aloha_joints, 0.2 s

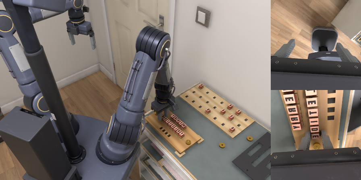R joints -18 26 -32 129 -15 25 122, 337 -261 48, 0 0 -100, -87 50 0, 29. L joints -17 10 2 91 -19 87 21, 405 186 332, 0 0 -100, 0 -100 0, 110. Torso joints 503. Base. Camera -423 -508 984, 65 33 -68, 41 -91 -5
[-0.303, 0.166, 0.032, 1.581, -0.335, 1.517, 0.374, 1.00, -0.307, 0.457, -0.562, 2.248, -0.257, 0.438, 2.124, 0.26, 0.503, 0.000, 0.000, 0.000]

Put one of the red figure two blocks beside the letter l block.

[-0.303, 0.166, 0.032, 1.581, -0.335, 1.517, 0.374, 1.00, -0.315, 0.445, -0.565, 2.244, -0.259, 0.454, 2.126, 0.31, 0.503, 0.000, 0.000, 0.000]
